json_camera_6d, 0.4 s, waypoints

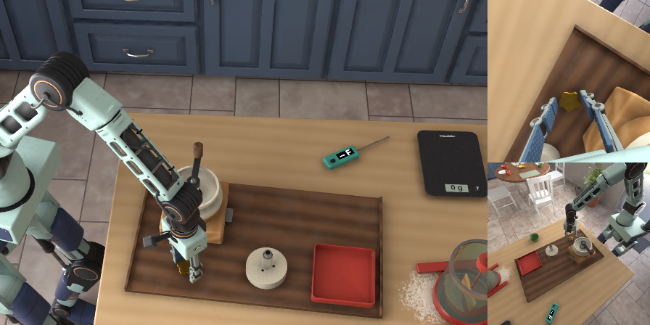R -138 248 1792, -3 58 81, -63 -64 44, 55. Camera 2551, 2 -59 -81
{"arm": {"position": [-0.138, 0.248, 1.792], "rotation": [-0.780, 0.495, -0.384, -0.626, -0.644, 0.440], "gripper": 0.055}}

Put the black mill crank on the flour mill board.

{"arm": {"position": [-0.132, 0.155, 1.707], "rotation": [-0.880, 0.426, -0.210, -0.469, -0.707, 0.529], "gripper": 0.048}}
